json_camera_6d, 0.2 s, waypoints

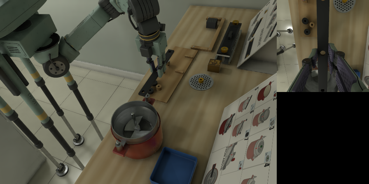R 66 -83 792, 21 60 77, 86 26 -44, 23. Base. Camera 728, -16 -68 -71
{"arm": {"position": [0.066, -0.083, 0.792], "rotation": [0.467, -0.756, 0.459, 0.858, 0.262, -0.441], "gripper": 0.023}, "base": [0.000, 0.000, 0.000]}

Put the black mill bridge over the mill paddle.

{"arm": {"position": [0.042, -0.039, 0.756], "rotation": [0.456, -0.749, 0.481, 0.866, 0.249, -0.433], "gripper": 0.000}, "base": [0.000, 0.000, 0.000]}
